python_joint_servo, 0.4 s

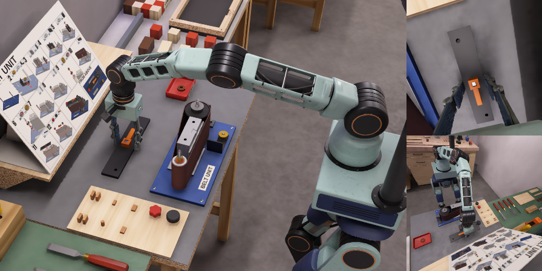R joints -13 70 -28 56 31 60 75, 687 -2 10, 0 0 -100, 100 0 0, 53. Torso joints 404. Base. Camera 96 1234 1400, 19 -68 -71, -95 -30 3
arm.servo_j([-0.220, 1.230, -0.496, 0.974, 0.542, 1.049, 1.316])
arm.gripper.move(0.053)
torso.move(0.404)
base.move(0.000, 0.000, 0.000)

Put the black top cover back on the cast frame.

arm.servo_j([-0.248, 1.122, -0.508, 1.075, 0.523, 1.063, 1.303])
arm.gripper.move(0.040)
